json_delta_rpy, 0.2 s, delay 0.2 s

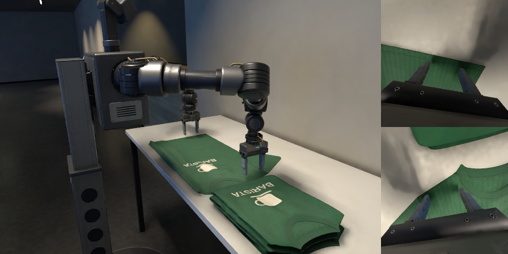R 522 -296 39, 0 0 -100, -100 0 0, 71. L 525 331 39, 0 0 -100, 100 0 0, 70. Base. Camera -163 -1207 555, 39 88 -28, 91 -42 -4

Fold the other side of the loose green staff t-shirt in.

{"right": {"position": {"x": -0.4, "y": -0.1, "z": -1.0}}, "left": {"position": {"x": 0.9, "y": -0.1, "z": -1.7}}}
